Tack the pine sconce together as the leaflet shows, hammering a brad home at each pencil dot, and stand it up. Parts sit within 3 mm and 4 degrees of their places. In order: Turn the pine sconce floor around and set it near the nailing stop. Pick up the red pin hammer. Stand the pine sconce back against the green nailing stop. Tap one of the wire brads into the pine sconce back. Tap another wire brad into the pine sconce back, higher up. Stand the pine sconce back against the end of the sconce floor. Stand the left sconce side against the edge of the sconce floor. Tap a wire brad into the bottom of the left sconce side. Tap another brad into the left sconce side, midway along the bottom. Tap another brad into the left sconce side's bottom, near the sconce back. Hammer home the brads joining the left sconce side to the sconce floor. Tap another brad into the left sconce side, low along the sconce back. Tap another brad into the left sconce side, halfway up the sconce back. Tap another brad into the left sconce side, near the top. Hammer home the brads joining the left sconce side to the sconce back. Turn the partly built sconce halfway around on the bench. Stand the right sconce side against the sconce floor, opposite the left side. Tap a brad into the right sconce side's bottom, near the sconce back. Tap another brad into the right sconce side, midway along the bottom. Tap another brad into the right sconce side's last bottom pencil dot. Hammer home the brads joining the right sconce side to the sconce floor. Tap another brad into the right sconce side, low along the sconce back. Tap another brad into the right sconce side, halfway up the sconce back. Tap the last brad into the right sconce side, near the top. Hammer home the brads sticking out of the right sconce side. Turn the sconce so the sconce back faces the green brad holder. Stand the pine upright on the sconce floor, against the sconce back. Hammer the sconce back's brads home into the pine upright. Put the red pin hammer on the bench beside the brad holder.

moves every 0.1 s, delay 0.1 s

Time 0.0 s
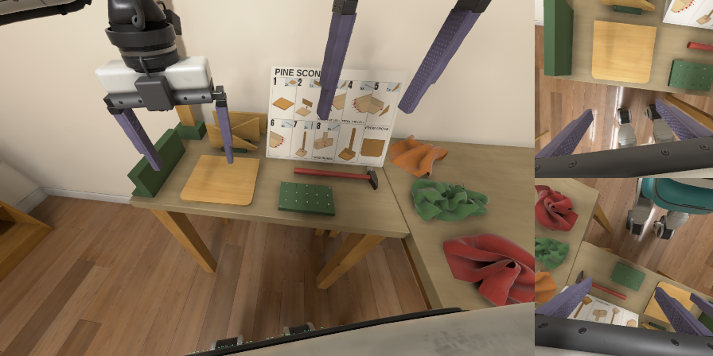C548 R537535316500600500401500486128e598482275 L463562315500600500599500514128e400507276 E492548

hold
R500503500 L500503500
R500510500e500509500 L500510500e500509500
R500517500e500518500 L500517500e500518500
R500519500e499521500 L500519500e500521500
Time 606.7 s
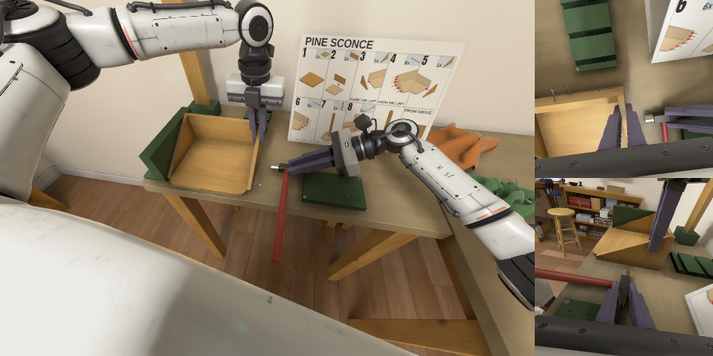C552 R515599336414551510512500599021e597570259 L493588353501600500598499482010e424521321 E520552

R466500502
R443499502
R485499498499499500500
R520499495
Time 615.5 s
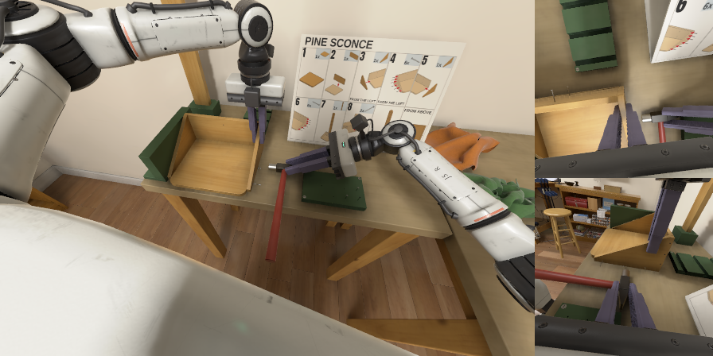C552 R509599337414550512514501599021e595571260 L492588353500600500598500482010e424521321 E520552

R524499495 L498502500
R529502499 L497502500
R517499502 L497503500
hold
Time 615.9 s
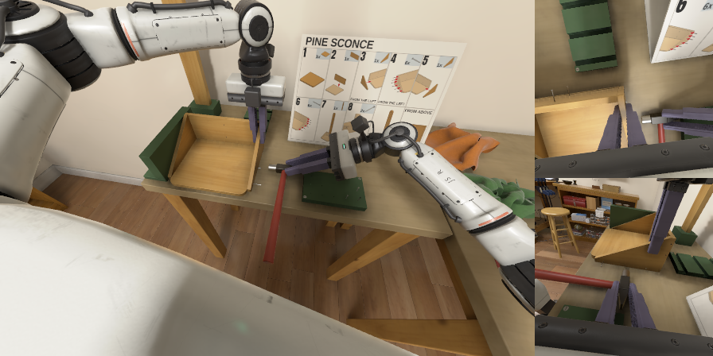C552 R514599336415550513515500599021e598571257 L493588353500600500598500482010e424521321 E520552

R500499501499500500500
hold
hold
R499499500
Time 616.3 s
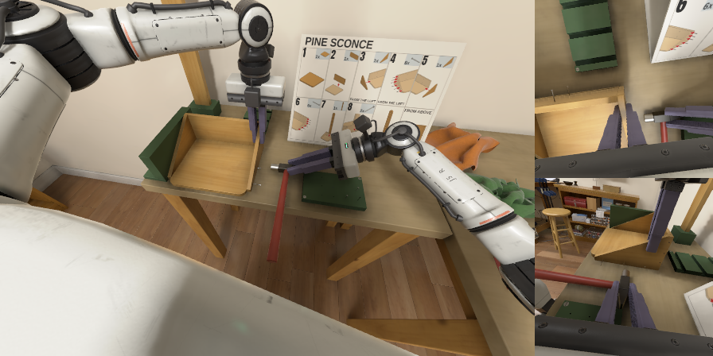C552 R515599336415550513515500599021e598571257 L493588353501600500598499482010e424521321 E520552

hold
R499499500
R499499500
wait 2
R465499501
R441499502
R484499498
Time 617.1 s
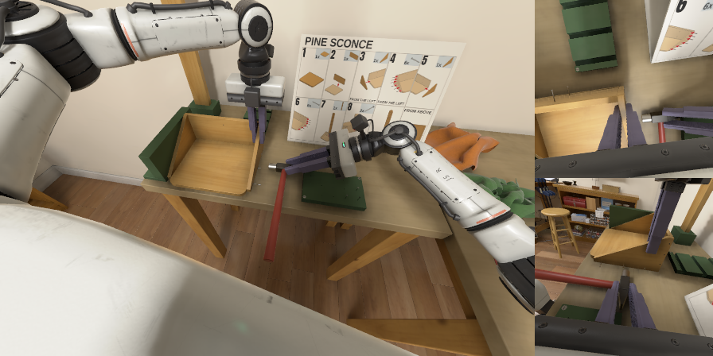C552 R509599337414550513515500599021e596571259 L492588353500600500598500482010e424521321 E520552

R523499496
R529502499 L497502500
R518500502 L497502500
R503499502
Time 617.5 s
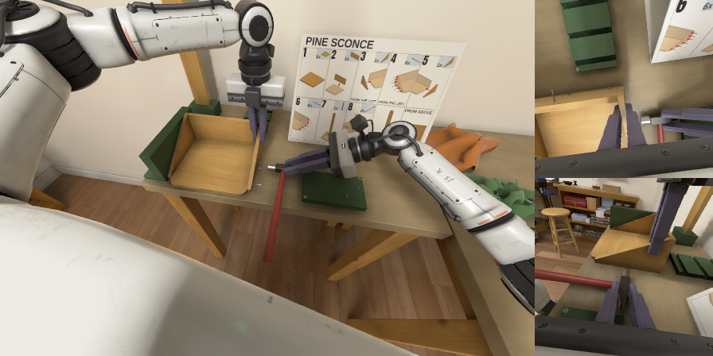C552 R513598336415550513515500599021e598571257 L493588353501600500598500482010e424521321 E520552

hold
hold
R500500500
hold
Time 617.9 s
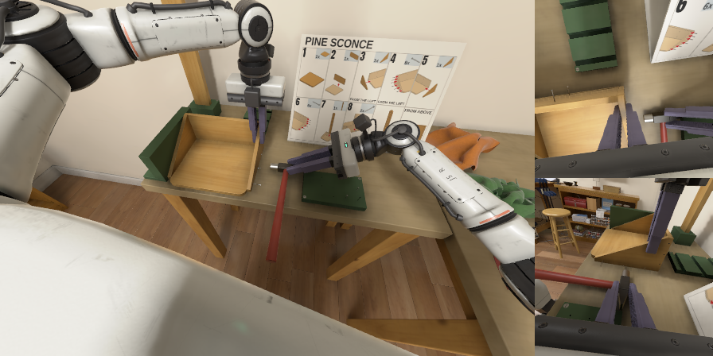C552 R514598336415551513515500599021e598571258 L493588353501600500598499482010e424521321 E520552

hold
R464499501499499500500
R440499502499498500500
R484499499
R497502500499500501500 L499501500500500501500
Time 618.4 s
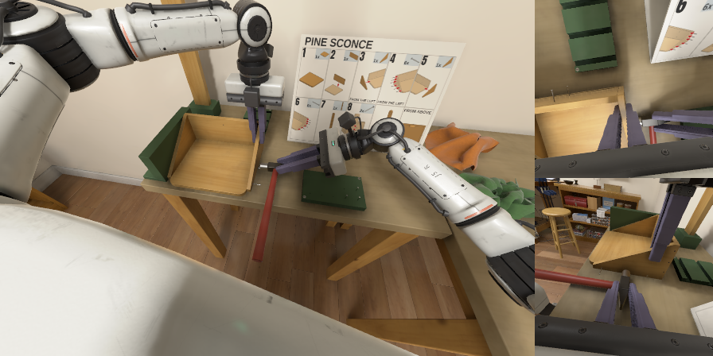C552 R507598337415551512514500599021e595570261 L493588353501600500598499482010e424522321 E520552

hold
hold
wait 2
R514500499 L497501500
R528500498500499501500 L497502500
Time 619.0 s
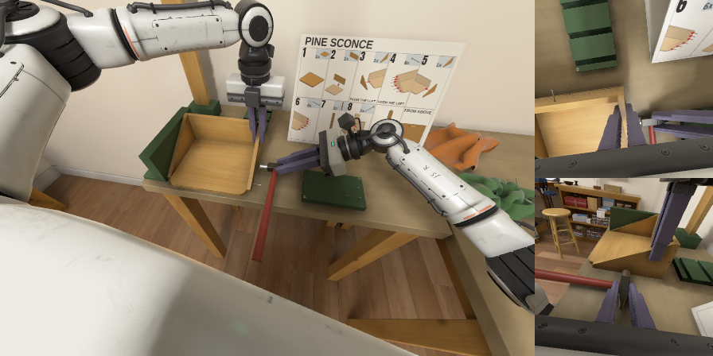C552 R506598337415551512514500599021e595571260 L493588353500600500598500482010e424521321 E520552

R523499499
hold
hold
R500500501499500500500
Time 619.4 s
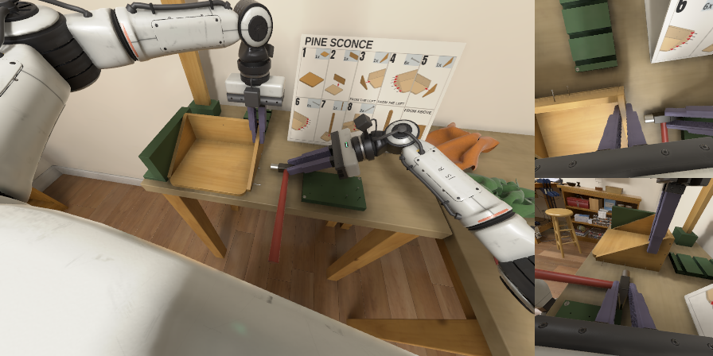C552 R514598336414550511513500599021e598570258 L493588353501600500598499482010e424521321 E520552

hold
hold
R464499501499499500500
R440499501
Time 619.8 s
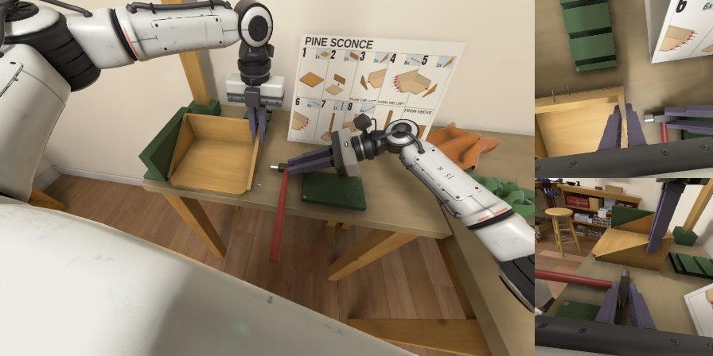C552 R514599336414551511513500599021e598570258 L493588353501600500598499482010e424521321 E520552

R483499498
R524500496 L498502500
R531502498 L497502501
R519500501
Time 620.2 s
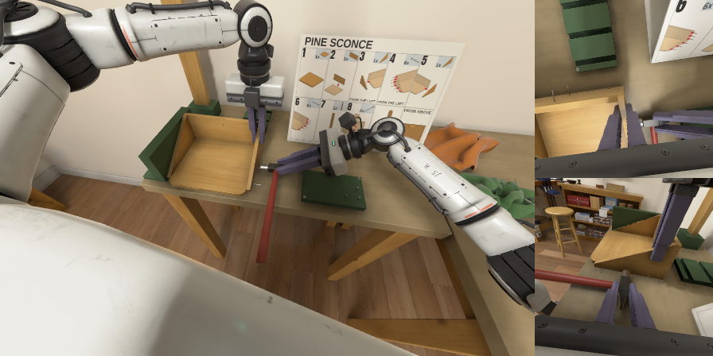C552 R510598336415551510512500599021e597570260 L493588353501600500598499482010e424521321 E520552

R503499502 L496502500
hold
hold
hold
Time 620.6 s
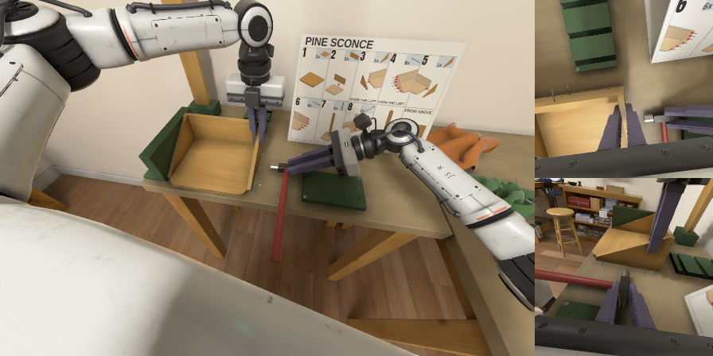C552 R514598336414551510512500599021e597570259 L493588353501600500598499482010e424521321 E520552

hold
hold
R500500500
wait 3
R464499501
R440499501499501500500
R483499497
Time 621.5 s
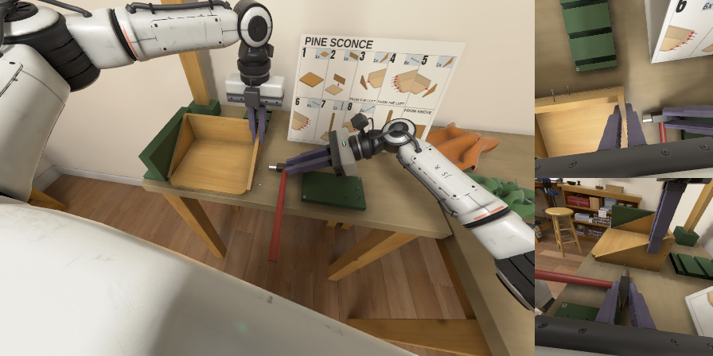C552 R509599337414551510512500599021e595570260 L492588353501600500598500482010e423522321 E520552

R525499495 L498502500
R532502499
R519499502
R503499502
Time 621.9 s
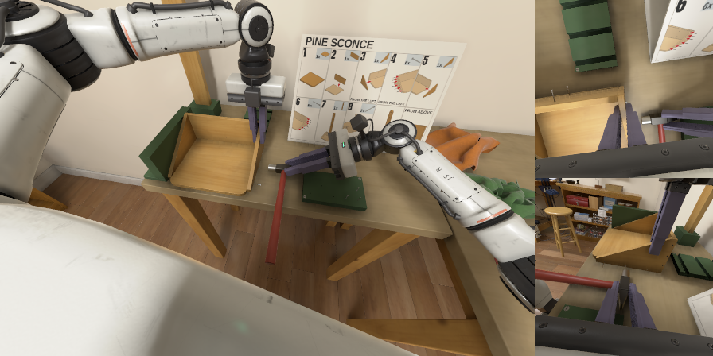C552 R514599335415551511513500599021e598570258 L493588353500600500598500482010e424522321 E520552

hold
hold
hold
R464500502499501501500
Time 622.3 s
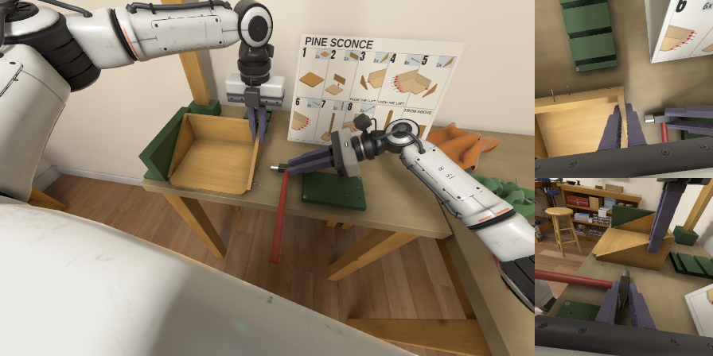C552 R515599336415551511513500599021e598570258 L493588353501600500598499482010e424522321 E520552

R440500503499502501500
R483500498
R525499496
R532502499
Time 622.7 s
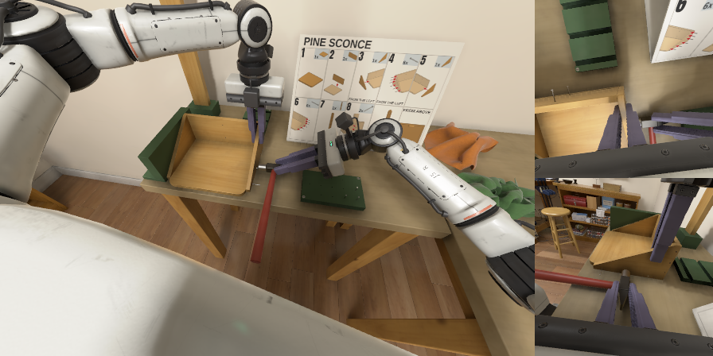C552 R507598336415551512515500599021e595570260 L493588353501600500598499482010e424522321 E520552

R519499502
R503499502
hold
hold
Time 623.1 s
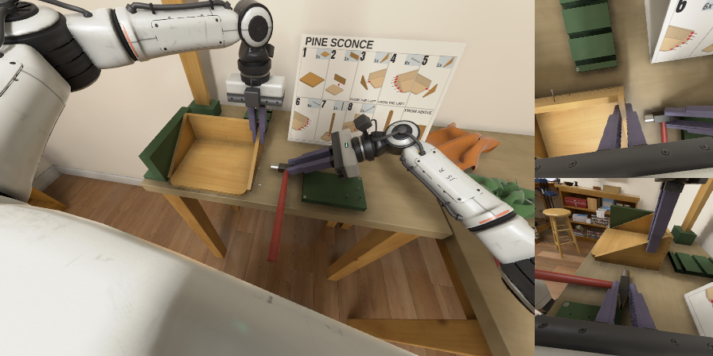C552 R515599336415551513515500599021e598571258 L493588353501600500598499482010e424522321 E520552

R464499501
R439500501499499500500
R483500498
R497501500 L499501501
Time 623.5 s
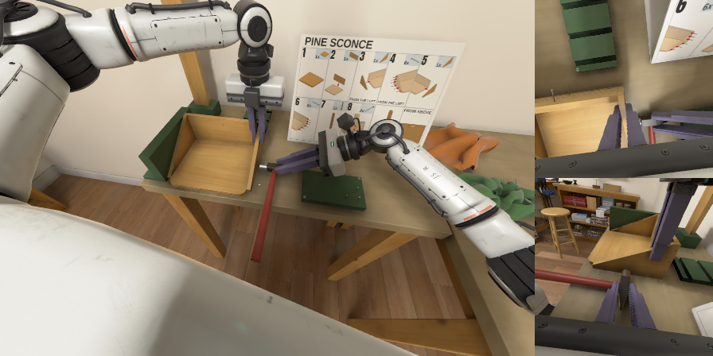C552 R506598337415551513515500599021e595571260 L493588353501600501598499482010e424522321 E520552

L499500501500500500500
R498500500499500500500
hold
hold
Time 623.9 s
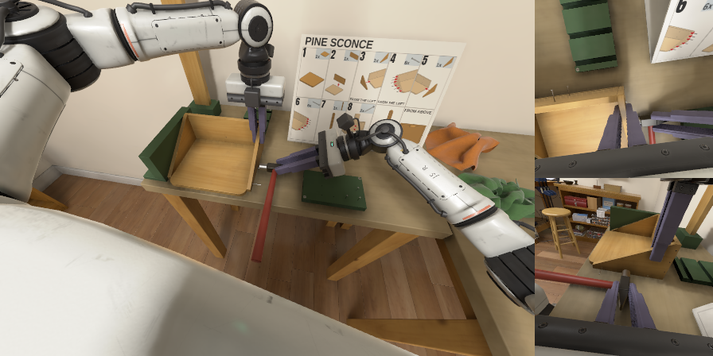C552 R506599337415551512514500599021e595571261 L493588353501600501598500482010e424522321 E520552

R515500499499500501500 L497501500
R529500498 L497502500499500501500
R524500499
L496502500
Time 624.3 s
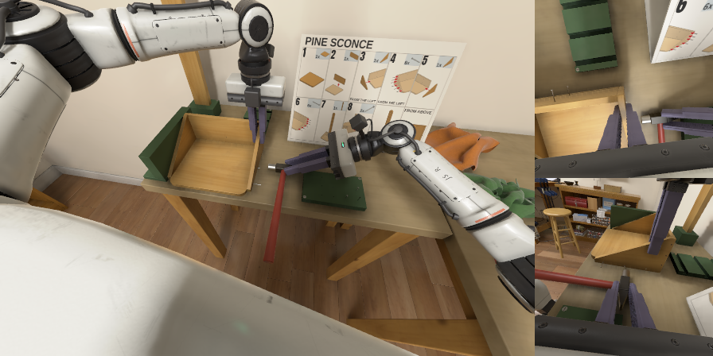C552 R514599336415551512514501599021e597571258 L493588353500600500598500482010e424522321 E520552

hold
hold
R464499502
R440499502500501501500
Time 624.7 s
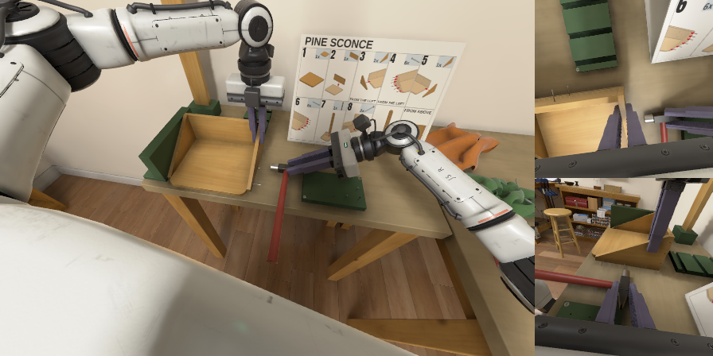C552 R513599337415551512515501599021e598570258 L492588353500600500598500482010e424522321 E520552

R483499498
R524499496
R531502499
R520499502
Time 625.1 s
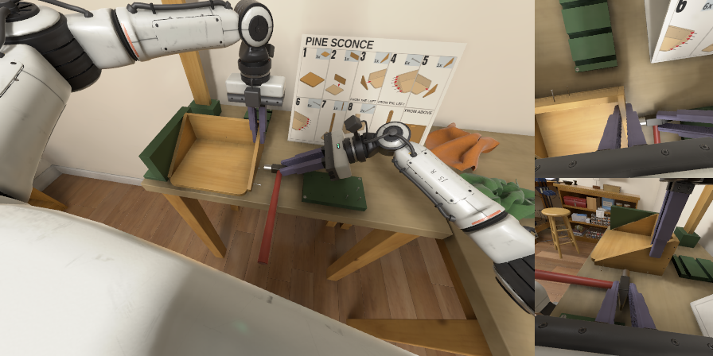C552 R512599336415550513515500599021e597571258 L493588353501600500598499482010e424522321 E520552

hold
R500499501
hold
hold
R464500501499500500500
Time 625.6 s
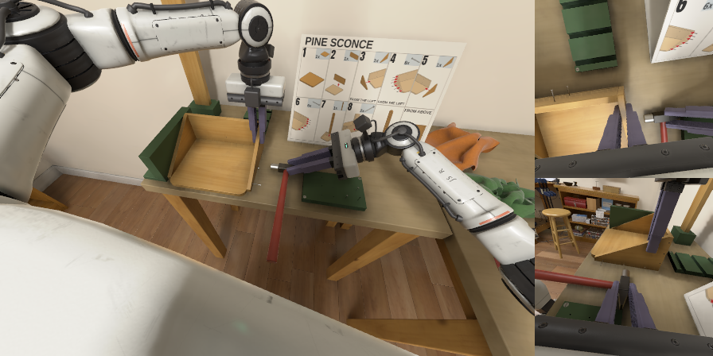C552 R514599336415550513515500599021e598571257 L493588353501600500598500482010e424522321 E520552

R439500502
R483500499
R497501500 L499501500500500500500
L499500500500500500500
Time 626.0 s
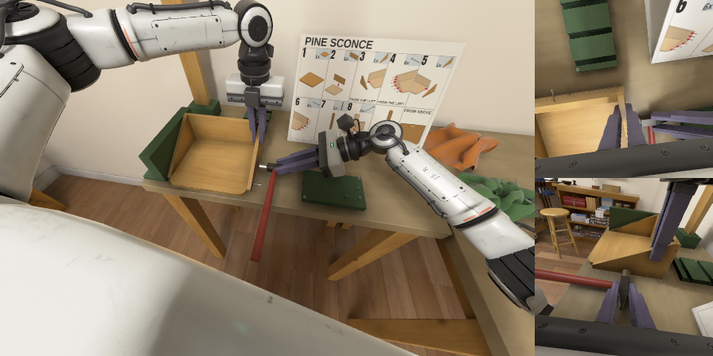C552 R506599337415551513515500599021e595571260 L493588353501600500598499482010e424522321 E520552

R498500500499500500500
hold
hold
R515500499 L497501500
R529499499 L496502500
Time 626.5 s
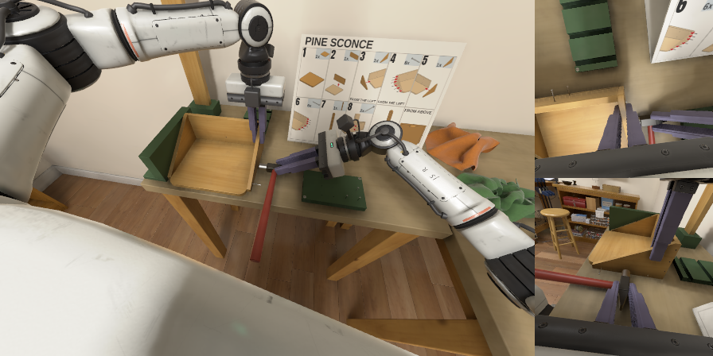C552 R506599336415551513515500599020e595571260 L493588353501600500598500482010e424522321 E520552

R524499500 L496503500499500501500
hold
R500500500
hold
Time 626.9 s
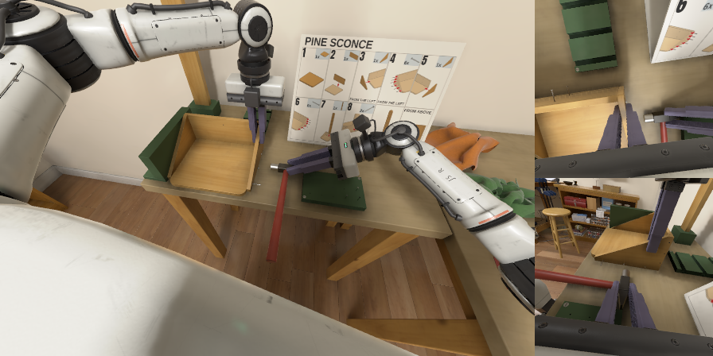C552 R514599336415551513515500599020e598571258 L493588353501600500598499482010e424522321 E520552

R494499500
R464499501499499500500
R443500501
R485500498499499500500
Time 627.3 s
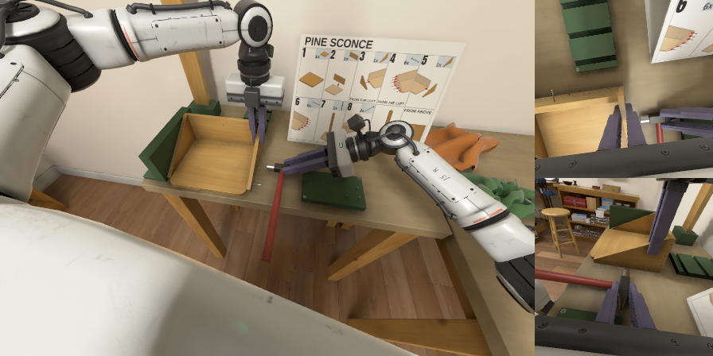C552 R508599337415551512515501599020e595571260 L492588353501600500598499482010e424522321 E520552

R497502500499500501500 L499500500500500501500
L499500500500500500500
hold
hold
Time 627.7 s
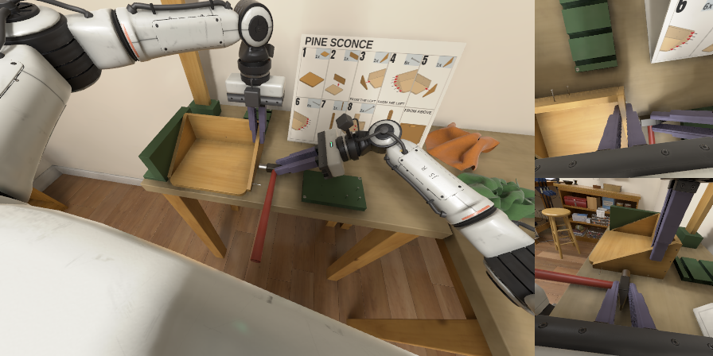C552 R506599336415551512514501599021e595571260 L493588353501600500598499482010e424522321 E520552

hold
R515499499500499501500 L498501500
R530499499 L497502500
R525499499500500501500 L497502500500500501500
hold
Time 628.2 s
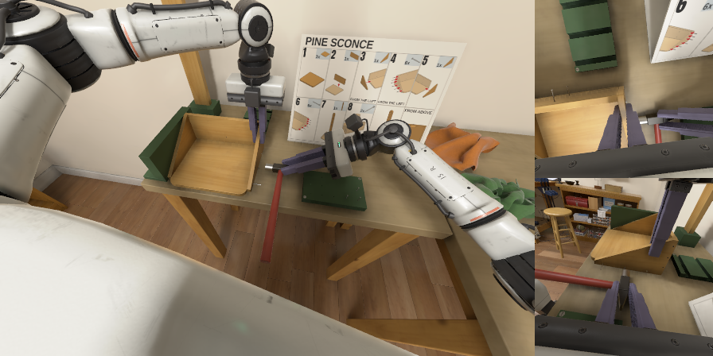C552 R512599336415551512514500599020e597571259 L493588353501600500598499482010e424522321 E520552

R500499500
hold
R494500501
R464500502
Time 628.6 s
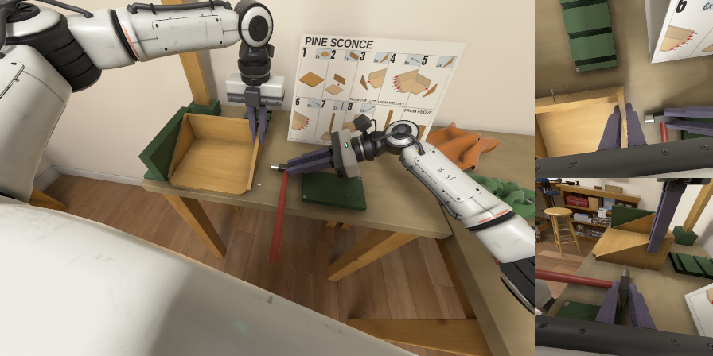C552 R514599336415551512514500599021e598571258 L493588353501600500598499482010e424522321 E520552

R442500502
R485500498
R524499495 L498502500
R531501499 L497502501
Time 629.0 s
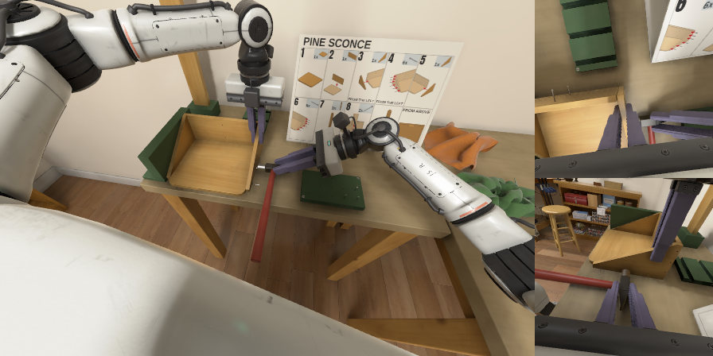C552 R505598336415552512513500599021e594570261 L492589353500600500598501482010e423522321 E520552

R520500502
R505500502
hold
hold
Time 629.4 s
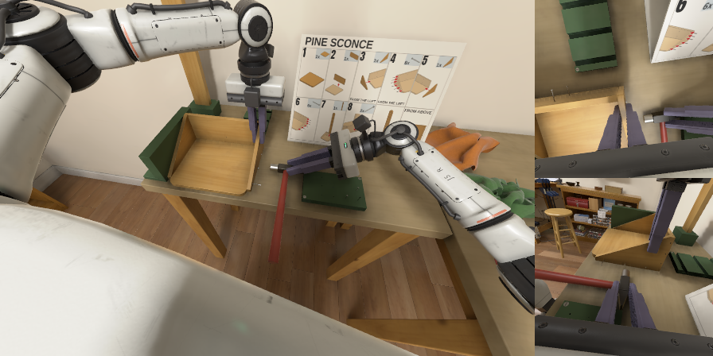C552 R514599336414550512513500599020e598571258 L493588353501600500598499481010e424522321 E520552

hold
R464500502499501500500
R439500502 L497502500
R481499498500501499500
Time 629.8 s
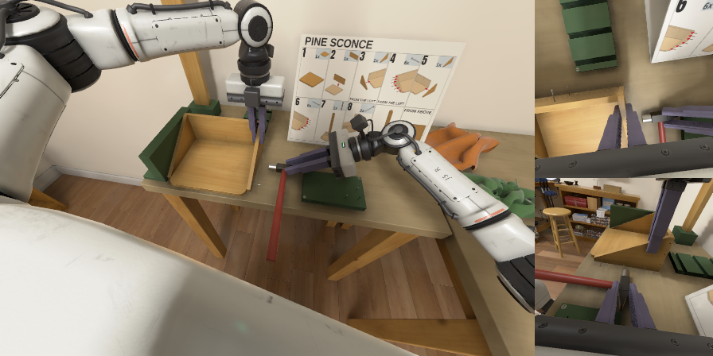C552 R509599337415550512514500599020e595571260 L492588353500600500598500482010e423522321 E520552

R524499496 L498502500
R531501499
R521500502
R505500501
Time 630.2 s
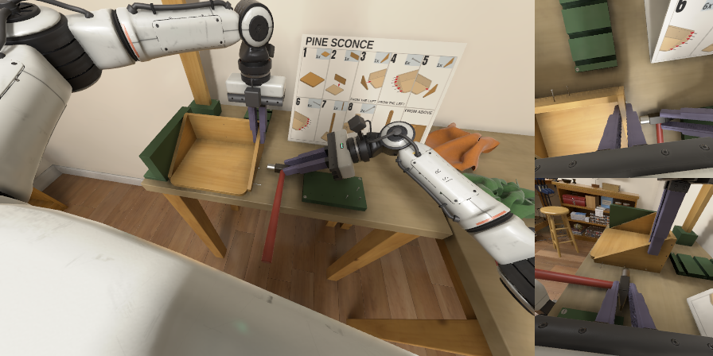C552 R513599336415551514515500599020e598571258 L493588353500600500598500482010e424522321 E520552

hold
hold
hold
R463500502
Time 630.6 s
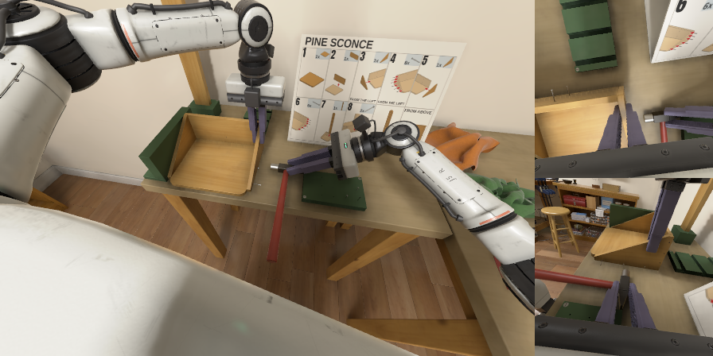C552 R514599336415551513515500599020e598571257 L493588353501600500598499482010e424522321 E520552

R438500502499499500500
R481499498
R524499495
R531501498 L497502500
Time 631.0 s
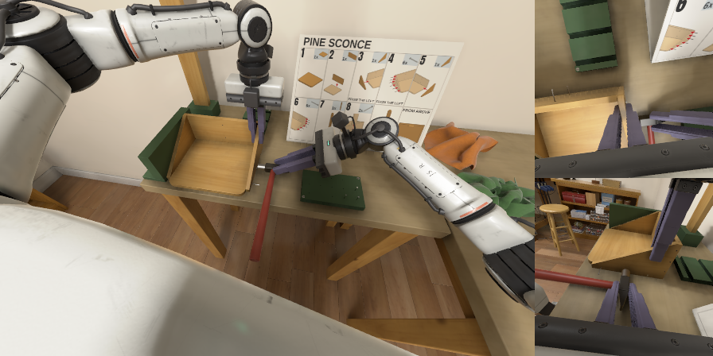C552 R505599337416553512515500599020e594570261 L492589353500600500598500482010e423522321 E520552

R521499501 L497502500
R505499502
R501499501
hold
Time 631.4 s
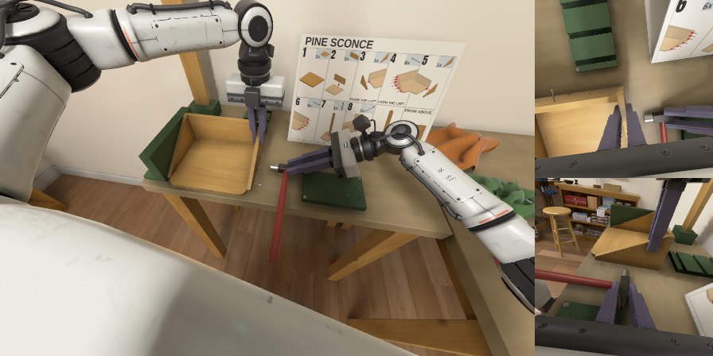C552 R514599336415551512514500599020e598570258 L493588353501600500598499482010e424522321 E520552

hold
R463500501
R438500502
R481499498
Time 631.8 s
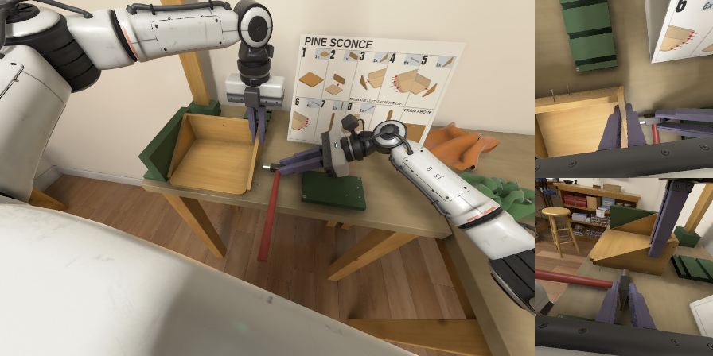C552 R505599337415552512514500599021e595571260 L492589353500600500598500482010e423522321 E520552

R524499496 L498502500
R532501499500500503500 L497502501
R521499502 L497502500
R505500502
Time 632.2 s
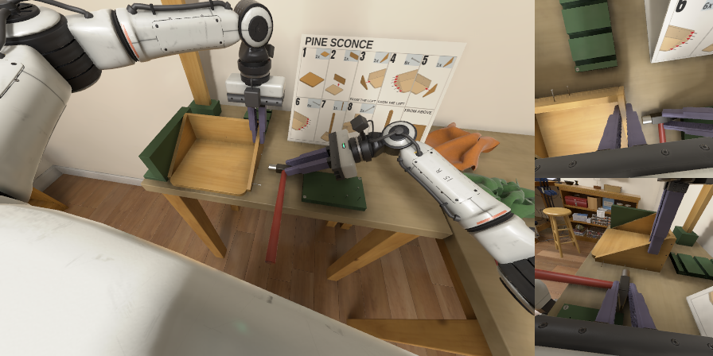C552 R513599336415550512514500599020e598571258 L492588353501600500598500482010e423522321 E520552

hold
hold
R464500502
R438499502500501500500
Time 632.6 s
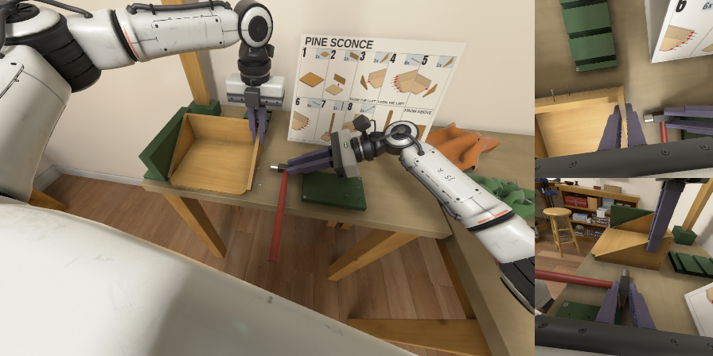C552 R513599337415551513515500599020e598571258 L493588353501600500598500482010e424522321 E520552

R481499499
R524499496 L498502500
R531501498 L497502501
R522500501
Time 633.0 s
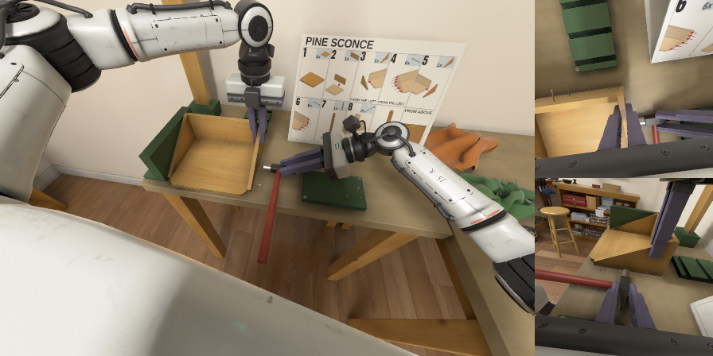C552 R512599336415551514516499599020e597571258 L493588353501600500598499481010e424522321 E520552

R506500502499500500500 L496502501
hold
hold
hold
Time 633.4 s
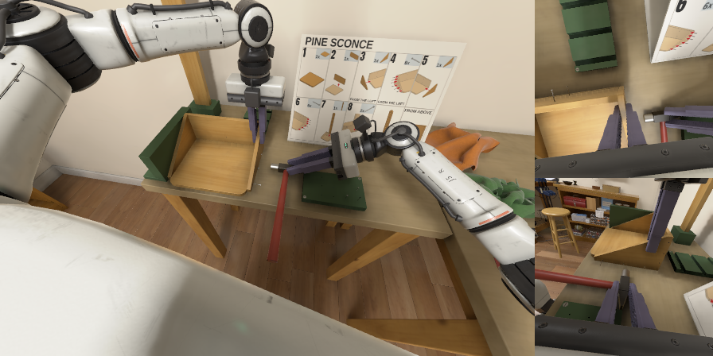C552 R514599336415551513515500599020e598571257 L493588353501600500598499482010e424522321 E520552

R464500501
R439500502
R481499499
R496501500 L499501500500500501500
